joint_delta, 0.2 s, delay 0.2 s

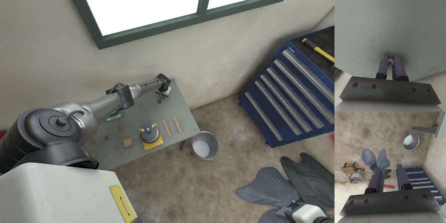R joints 98 56 -105 129 -92 80 -98, 399 -230 429, 0 0 -100, 16 99 1, 35. L joints 28 33 -30 40 47 -62 21, 483 500 15, 0 1 -100, -51 86 1, 15. Torso joints 572. Base. Head 54 65. Camera 195 49 899, 25 34 -91, 81 -58 0

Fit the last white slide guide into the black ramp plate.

R500500500500500500500500 L421566507712500427567497 B500500500
